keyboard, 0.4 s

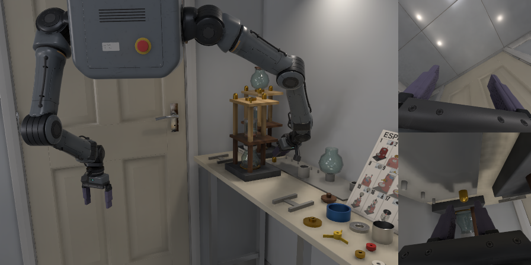R 367 494 1689, -30 64 71, -92 0 -39, 37. L -423 611 1414, 0 100 0, -93 0 37, 94. Base. Camera 1357, 0 22 97, 100 2 0

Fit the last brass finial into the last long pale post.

R> a1 f4 w4
